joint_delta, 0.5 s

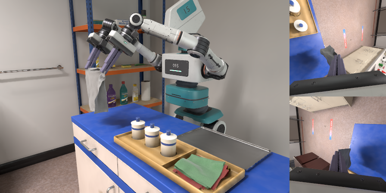R joints 127 13 -112 55 -71 70 -50, 684 -98 295, 57 9 -82, -82 2 -57, 2. L joints 116 16 -89 54 -87 77 126, 689 88 295, 56 -19 -81, 82 -2 57, 2. Torso joints 219. Base. Camera 1114 934 404, -59 -77 -24, -79 61 -1

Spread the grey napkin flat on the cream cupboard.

R426463485416445399472502 L447455477415441389464498 B500500500
